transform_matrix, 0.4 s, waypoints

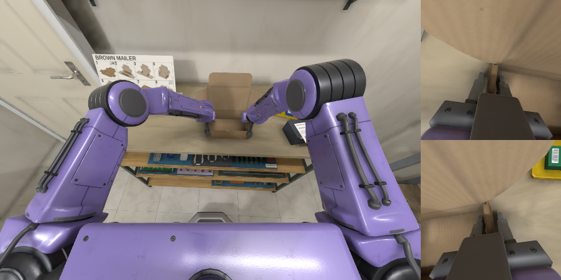R 642 -204 880, 52 -2 -85, -4 -100 0, 29. L 650 21 880, 52 -2 -85, -3 -100 0, 30. Base. Head 0 57. Camera 120 0 1495, 54 0 -84, 0 -100 0
right matrix: 0.851 -0.036 0.524 0.642 -0.029 -0.999 -0.022 -0.204 0.525 0.003 -0.851 0.880; gripper: 0.029
left matrix: 0.851 -0.033 0.525 0.650 -0.027 -0.999 -0.019 0.021 0.525 0.002 -0.851 0.880; gripper: 0.030
base: 0.000 0.000 0.000
head: 0.000 1.002

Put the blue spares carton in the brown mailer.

right matrix: 0.902 -0.035 0.431 0.617 -0.032 -0.999 -0.013 -0.207 0.431 -0.002 -0.902 0.954
left matrix: 0.901 -0.032 0.432 0.625 -0.029 -0.999 -0.014 0.026 0.432 0.001 -0.902 0.953
base: 0.000 0.000 0.001
head: 0.002 0.999
